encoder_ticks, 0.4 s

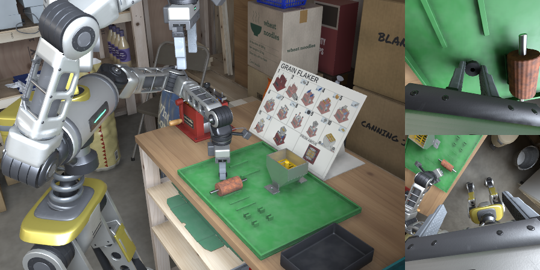R joints 157 -4 -119 60 -19 104 -125, 339 39 506, 0 0 -100, 0 -100 0, 110. L joints 52 64 -70 114 -111 83 60, 374 279 22, 0 0 -100, 19 -98 0, 28. Torso joints 445. Base. Camera 564 -904 817, -18 86 -48, 98 18 -5
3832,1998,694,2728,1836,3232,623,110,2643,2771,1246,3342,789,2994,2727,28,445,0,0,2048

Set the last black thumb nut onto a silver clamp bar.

3832,1999,694,2729,1836,3231,623,110,2653,2778,1262,3356,805,3016,2787,0,445,0,0,2048
